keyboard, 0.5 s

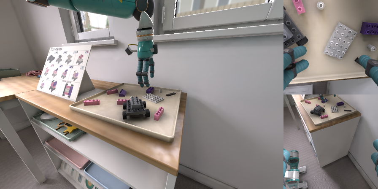R 402 -85 -71, -51 52 68, 78 -5 62, 126, tips 0 -75 146, 12 74 147, -12 74 147. L 29 92 403, 11 98 18, 37 -20 91, 81, tips 0 54 146, 12 -45 146, -12 -43 144. Base. Head 38 22. Camera 209, 0 37 93, 100 0 0

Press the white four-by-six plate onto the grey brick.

L> d25 f53 w37 k9 e21 j8 x25 thumb 0 -14 -1 index 0 12 -3 middle 0 10 -1
